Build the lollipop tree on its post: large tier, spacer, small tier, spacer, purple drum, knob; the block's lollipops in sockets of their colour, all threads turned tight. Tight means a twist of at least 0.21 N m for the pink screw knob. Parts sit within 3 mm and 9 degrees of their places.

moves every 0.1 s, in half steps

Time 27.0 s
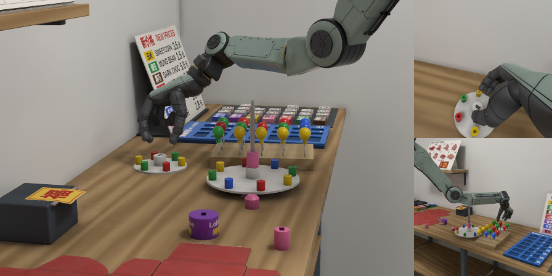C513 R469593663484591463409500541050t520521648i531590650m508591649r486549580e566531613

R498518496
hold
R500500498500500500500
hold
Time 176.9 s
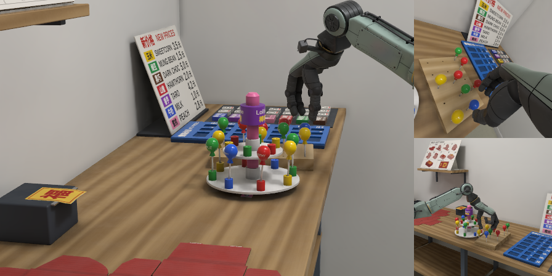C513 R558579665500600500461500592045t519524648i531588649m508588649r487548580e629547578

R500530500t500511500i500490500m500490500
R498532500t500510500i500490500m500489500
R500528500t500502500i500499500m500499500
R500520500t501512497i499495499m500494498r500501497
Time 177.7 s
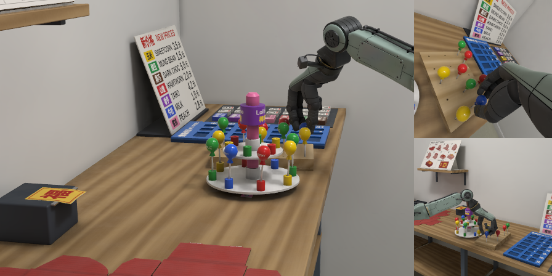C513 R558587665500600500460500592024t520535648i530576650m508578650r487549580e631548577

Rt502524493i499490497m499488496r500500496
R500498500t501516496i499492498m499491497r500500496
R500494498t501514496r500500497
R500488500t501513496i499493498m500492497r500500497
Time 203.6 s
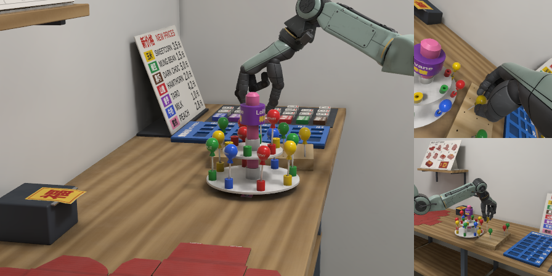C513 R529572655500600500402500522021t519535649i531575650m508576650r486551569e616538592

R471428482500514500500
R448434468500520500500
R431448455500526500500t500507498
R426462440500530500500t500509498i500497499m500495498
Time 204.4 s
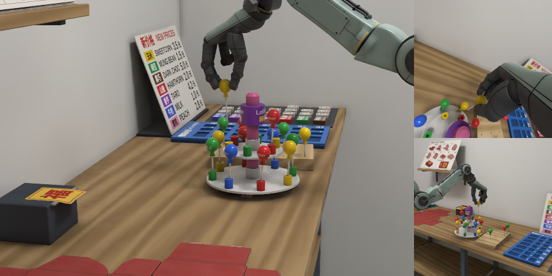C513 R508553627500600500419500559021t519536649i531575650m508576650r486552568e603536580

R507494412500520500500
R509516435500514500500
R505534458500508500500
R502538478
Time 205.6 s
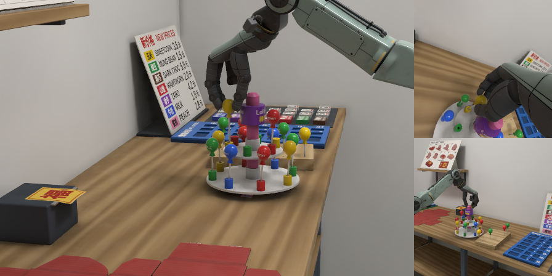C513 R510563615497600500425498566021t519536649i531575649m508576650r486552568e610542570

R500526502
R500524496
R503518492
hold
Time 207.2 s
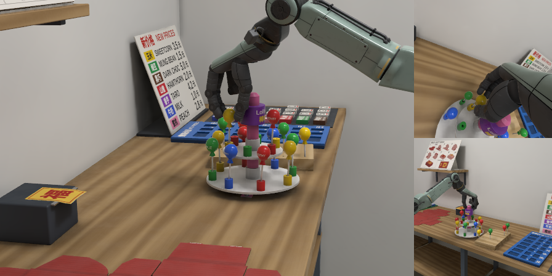C513 R510567613497600500425497566027t519533649i531578649m508579650r486552568e612543568

R500468502t500491500i500510500m500510500r500499506
R504448504t500491499i500510500m500509500r500499506
R507434511r500499507
R514436523t500497500r500499505
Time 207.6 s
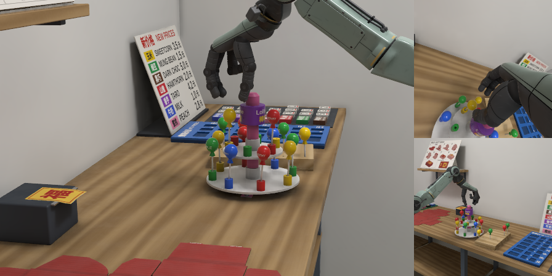C513 R511555615496600500425497566047t519523648i531589650m508589650r487550576e609542570

R525450538500498498500r500498505
R536472557
R546492574500498498500
R550512580498496498500
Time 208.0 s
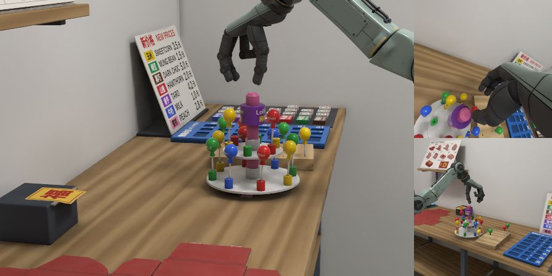C513 R519550627497600501424498565048t519522649i531589650m508589650r487548579e609540576

R552524580498496498500
R550534580500496498500
R548538576
R548542576500498498500
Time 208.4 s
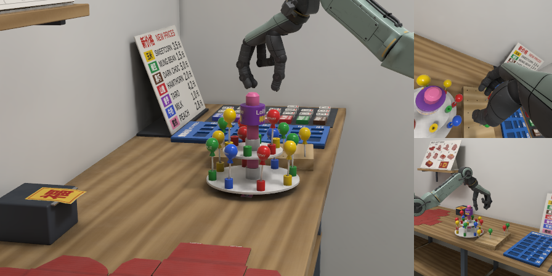C513 R531558646499600499422499563048t519522649i531589650m508589650r487548579e616541582

R548544574500496498500
R547550572
R545554568502498498500
R538556557502498498500
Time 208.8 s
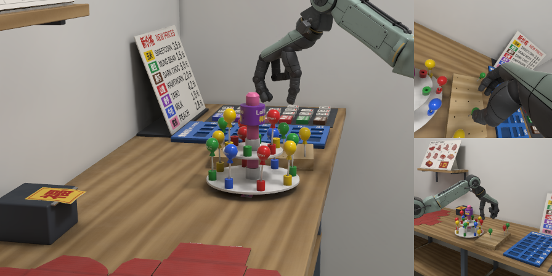C513 R542569662500600499420501561048t519523649i531589650m508589650r487548579e621542587

R527556542
R514546521
R506530506
R500512500
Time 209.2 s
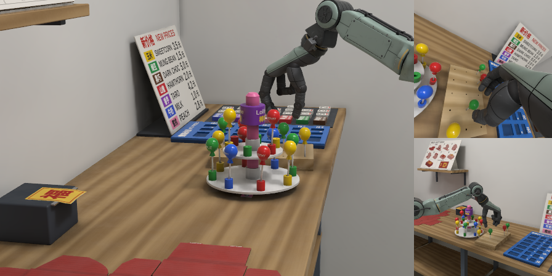C513 R545578667501600500420501560048t519523649i531589650m508589650r487548579e624542588

hold
R500500500
hold
R500502500t501503500i499499500m500498500
R500510500500498500500t501506500i499496500m500495500
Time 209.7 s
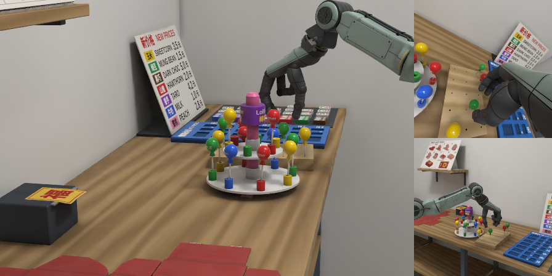C513 R545578667500600500420500561047t519523649i531589650m508589650r487548579e624543588

R500520500t500509500i500492500m500492500
R500530500t500511500i500490500m500490500
R500534500t500510500i500489500m500495500
R500530498t500504500i500496500m500495500
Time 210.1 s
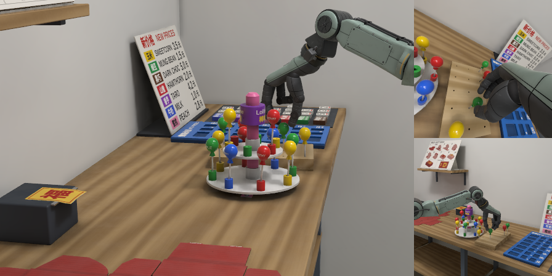C513 R545584667501600500420501560025t520534649i531579650m508579650r487548579e625543587

R500520498t500503500i500496500m500496500
R500512498t500504498i500499499m500497499
Rt501508498i499498500m500497499r500500497
Rt501510497i499496499m500496498r500500496
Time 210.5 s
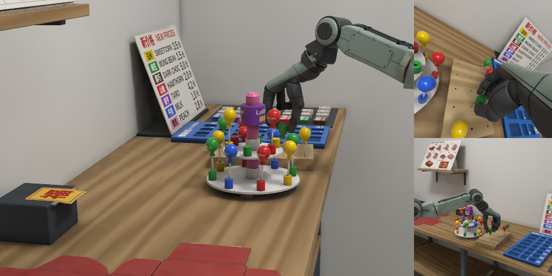C513 R545587667500600500420500560022t520536648i531577649m508577650r487548579e625543586

Rt501510498m499495499
Rt501510498i500494499r500500497
R500498500t501511497m500494498r500500497
R500494500r500500497
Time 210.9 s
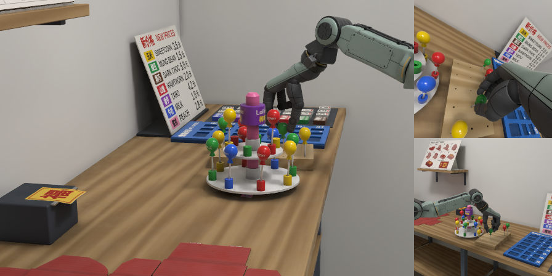C513 R545587666500600500420500560020t520537648i531576650m508577650r487548574e625543586

R500490502t500509497m500495498r500501497
R500478502t500508498i499496499m500496499r500501497
R500466500t500507499i499497499r500501497
R500464498m500497499r500501497
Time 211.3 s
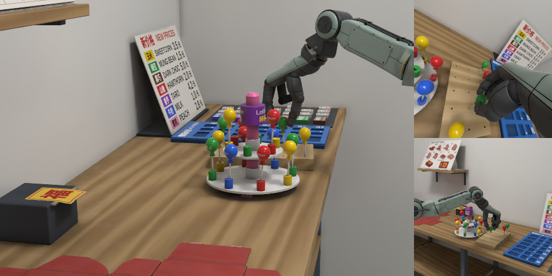C513 R545582667500600500420500560021t520537648i531576650m508577650r487549570e625543587

R500470500
R500482500t500506498r500502499
Rt500505498i500498499m500498499r500501500
Rt500504499r500500501
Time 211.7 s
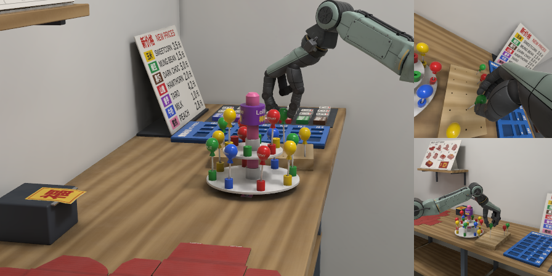C513 R545578667500600500420500560021t520536649i531576650m508577650r487551568e624543588

Rr500499502
R500496500t500508498i499496499m500496498
R500482498t500509498r500501500
R500462494500498502500m500496499r500501498
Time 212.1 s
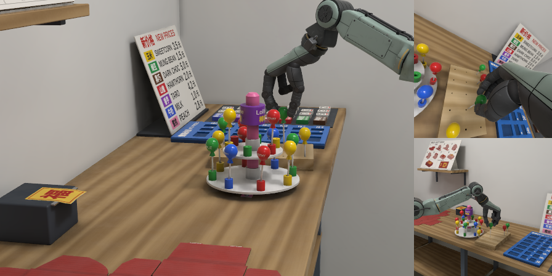C513 R545577666500600500420500560021t520537649i531576650m508577649r487550570e624542588

R500440480500494502500
R501424464500490500500
R502422442500484498500
R504432424498480498500t500509498r500501499
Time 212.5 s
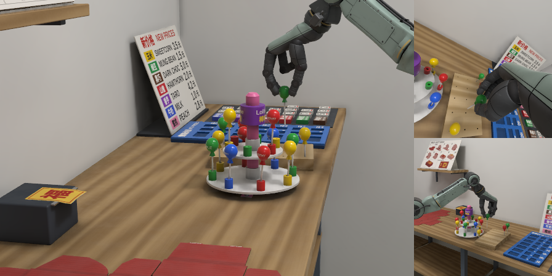C513 R545561659500600501415499553021t520537649i531576650m509577650r487551568e623542587

R503444412498476500500i499495499m499495498
R499452406498474500500
R491456405498474498500
R481456406498472498500t500508498i499496499
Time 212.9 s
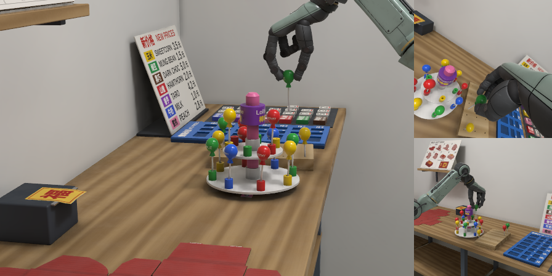C513 R544550638500600501407499537020t520537649i531576650m508576650r486552567e623544583

R467458411498472500500m500496499
R454458416498472500500t500507498
R444458421498472498500i500497499
R437464427498474500500
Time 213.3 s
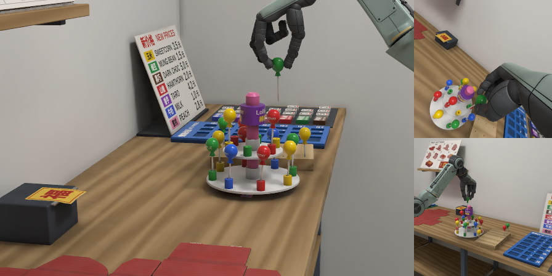C513 R535540620500600501401500516021t519537649i530576650m508576650r486552567e615542581

R439484437498478500500m500497499
R446510448498482500500t500508498
R457540459498484500500
R470566470498484502500i499496499m500496498
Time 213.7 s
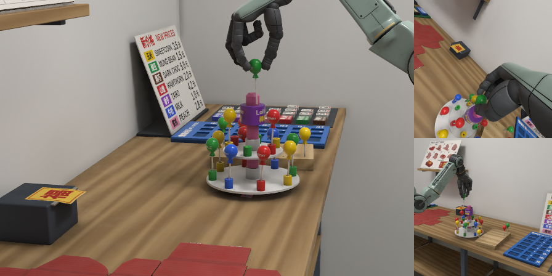C513 R523542608501600500400501501021t519537649i531576650m508577650r486552567e609540579

R481582481498488502500
R493582491500492502500
R498562498t500509498
R500540500t500510498
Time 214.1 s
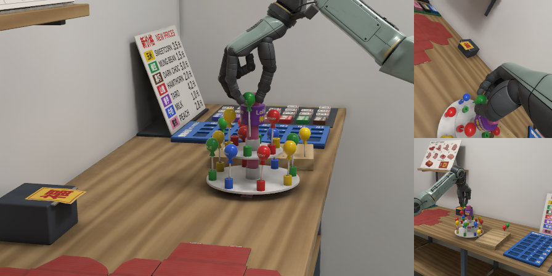C513 R520558605500600500400500494020t519537649i530576650m508576649r486552567e614543575

R500518500t500508498
Rt500506498i500497499m500497499
R500500500
Rr500499501
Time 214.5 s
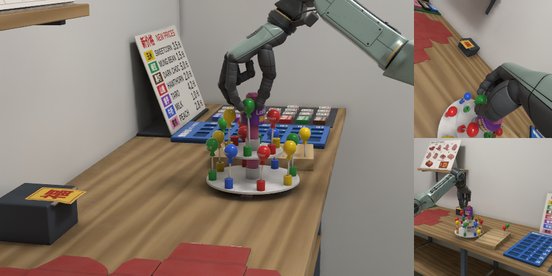C513 R520560605500600500400500494021t519537648i531576650m508577649r486552567e616544574

R500502500t500508498m500496499
R500508502498500502500t500509498i499496499
R500514504496500504500t500510498m500495499
R500522504496500504500r500501499
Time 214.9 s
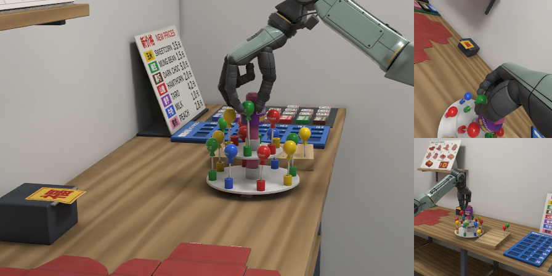C513 R520562605498600498400498494020t519537648i531576650m508577650r487551568e617544574

R502528502t500509498
R506524500t500508498m500496498
R508516499t500507498
R506508498m500497499
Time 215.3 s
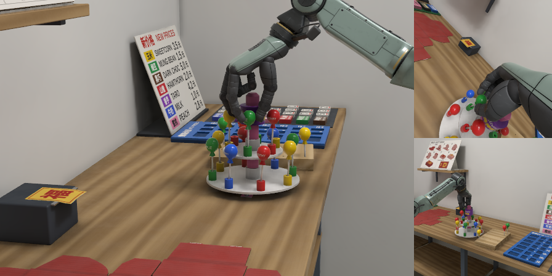C513 R520567605498600497400497494020t519537649i531576650m508576649r487552567e619545573

Rt500506498i500497499
Rt500507498
hold
Rt500506499
Rt500502500i500499500m500499500
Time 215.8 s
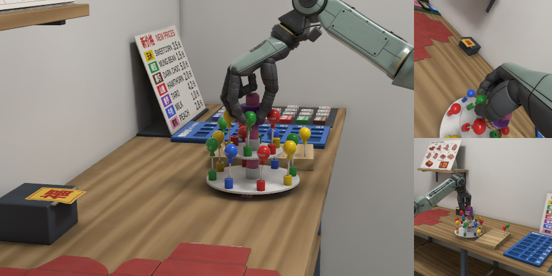C513 R521567605497600497400497494021t519536649i531576649m508576649r487552567e620545573

R500502500t500499500i500501500m500501500
hold
Rt500499500i500501500m500501500
R500500500t500499500i500501500m500501500
R500496500t500497500i500504500m500503500
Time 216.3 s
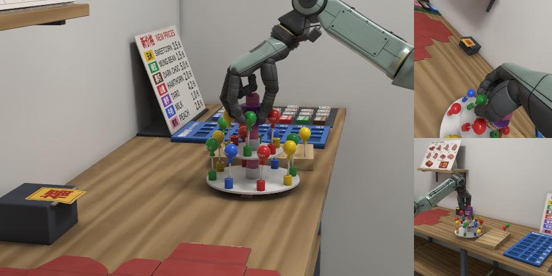C513 R521567605498600497400498494025t519534649i531577649m508578650r487552567e620545573

R500482500t500493500i500508500m500508500r500498503
R500466500t500490500i500511500m500510500r500497507
R504444504500504500500t500491500m500508500r500497508
R507428511500508500500r500498508
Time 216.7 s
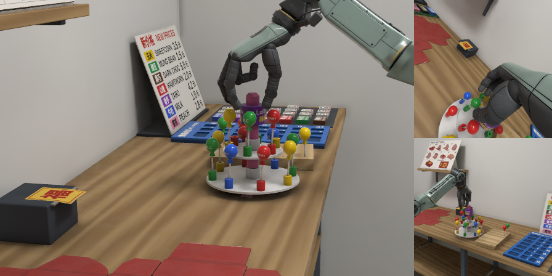C513 R521558606497600498400497496045t519525649i531588649m508588650r487549574e617544574

R518432525500514500500r500499506
R531446542500520498500
R544470560500528498500
R551492568500532498500
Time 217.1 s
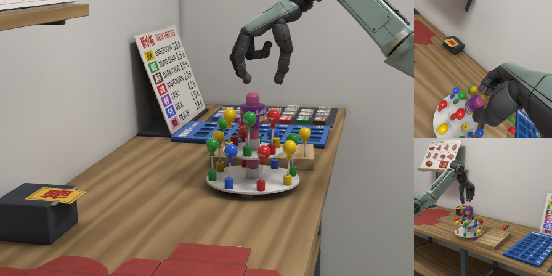C513 R529548617498600498401498515047t519523649i531589649m508589650r487548579e616543578

R553508570500534498500
R551518568500536498500
R547526564502536498500
R545532562502536496500
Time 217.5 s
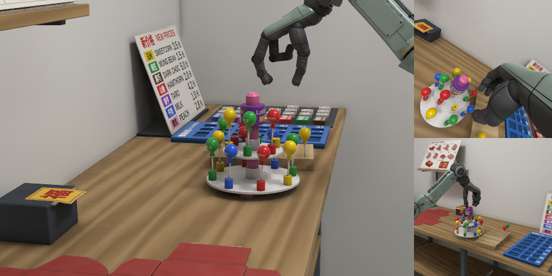C513 R541553632498600499409499541047t519523649i531589649m508589650r487548579e623545578

R547536564502536496500
R547542564502536498500
R545552564502536498500
R544564560502534498500
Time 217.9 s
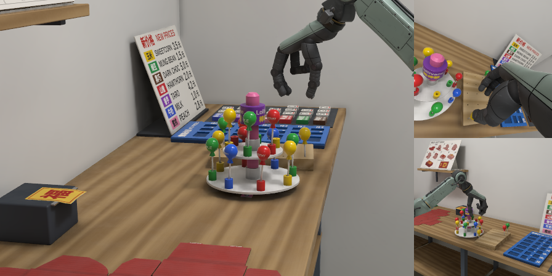C513 R551563646499600499424500565047t519523649i531589649m508589650r487548579e629547577

R535572545502526498500
R522574530502518498500
R511558515
R504538504502502500500
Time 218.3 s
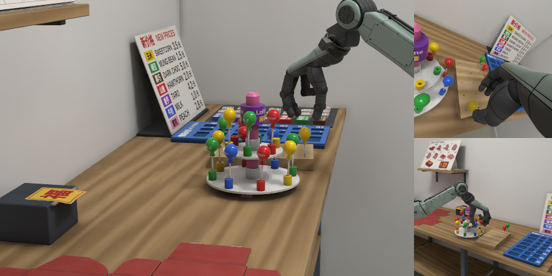C513 R556577652500600499431501573047t519523649i531589649m508589650r487548579e634549574

R500518500
hold
hold
R498510500t501503500m500499500
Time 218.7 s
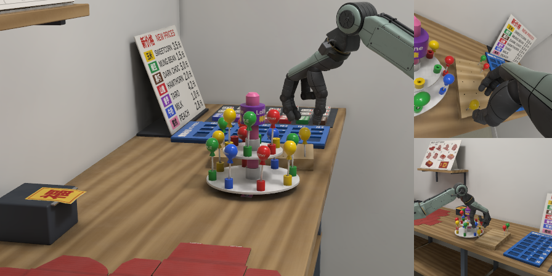C513 R556578652500600500432500573047t519523649i531589649m508589650r487548579e634549573

R498522500t501506500i500496500m500495500
R500530500t500509500i500492500m500492500
R500534500t500511500i500490500m500489500
R500530500t500506500i500489500m500494500
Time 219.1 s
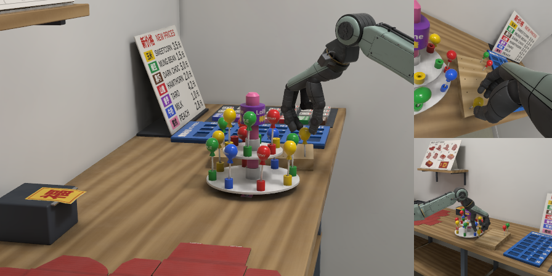C513 R556584652500600500431500573031t519532649i531582650m508581650r487548579e635550572

R500520498t500504500i500496500m500495500
R500508500t500503500i499496500m500497500
R500502500t501509497i499498499m500495498r500500499
Rt502519494i498493498m500491497r500500497
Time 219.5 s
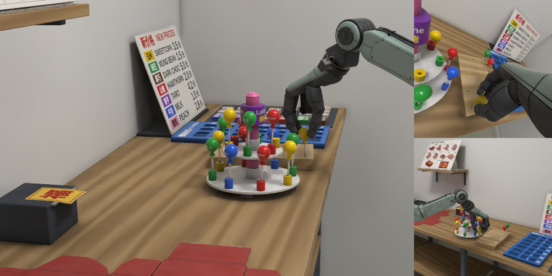C513 R556587652500600500431500573021t520536648i531576649m508577650r487548579e636550571

Rt502519493i499492497m500491496r500500496
Rt501517495i499492498
Rt500512497i499494499m500493498r500500497
R500494500r500500497
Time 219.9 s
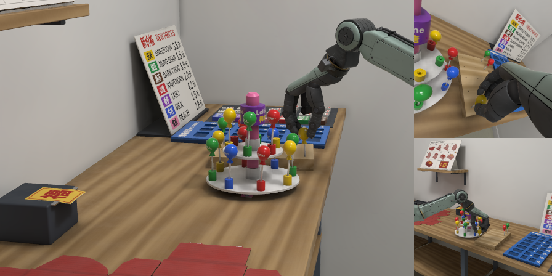C513 R556587652500600500431500573020t520537648i530576650m508577650r487548574e636550571

R500488500t500511497r500500497
R500478500t501511497i500495498r500501497
R500468500t501509498i500496499m500494498r500501497
R500464500t500508498i500497499m500495498r500501497
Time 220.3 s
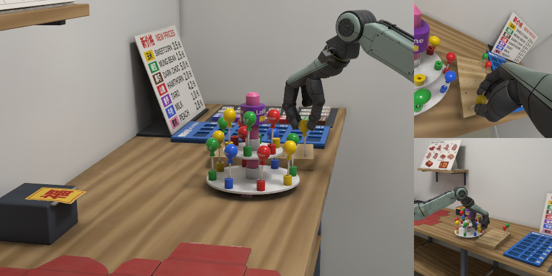C513 R556581652500600500432500573020t520537648i531576649m508576650r487549571e635550572

R500468500r500501497
R500482500t500508498r500501498
Rt500507498r500502498
Rm499496498
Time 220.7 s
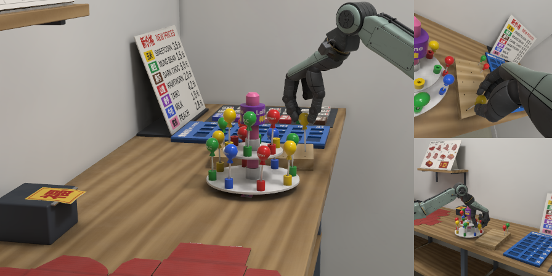C513 R556578652500600500432500573021t520536648i531576649m508576650r487551568e634549573

Ri499498499
R498496498t501508498
R495484492500502500500t501509498i499497499m500495498
R489470483500504500500t501510497i500496499
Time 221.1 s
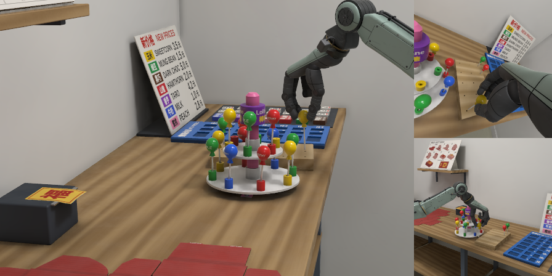C513 R555575651500600500432500574020t520537648i530576649m508576649r487551567e634549573

R477458464500510500500t501511497i500495499m500494498
R464452445500518500500
R455450430500526500500t501513497i499494499m500493498
R450452424500530500500t501514496m500492497
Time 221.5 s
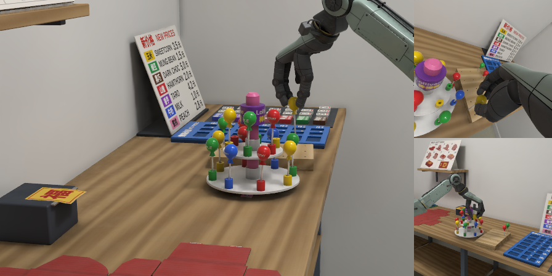C513 R546565638499600501445499584020t520537648i531576650m508576650r487551567e629549571

R450456424500528498500t501516496i499493498m500491497
R454462426498524498500t501514496m500492497
R461478439498518500500t501513496i499494498
R469492456500510500500t500512497i499495499m500493498
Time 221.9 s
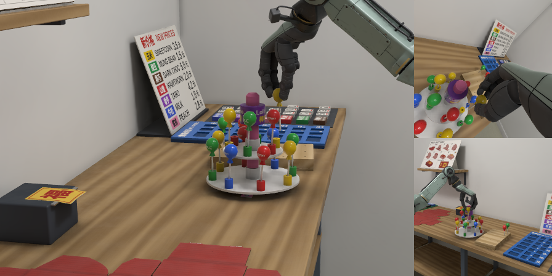C513 R537558623500600501460499592020t520537648i531575649m508576650r487551567e620547568

R484506475t500511497i499496499m500494498
R495516490498500500500
R498512498t500508498i499497499m500495498
R500504500t501507498
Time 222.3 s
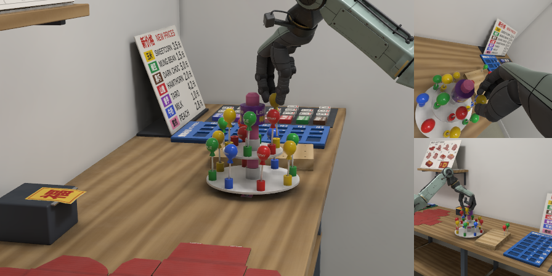C513 R535560621500600500461500592020t519537648i531576650m508576650r487551567e620547566

hold
hold
R502504502504500504500
R506508504506500506500t500509498
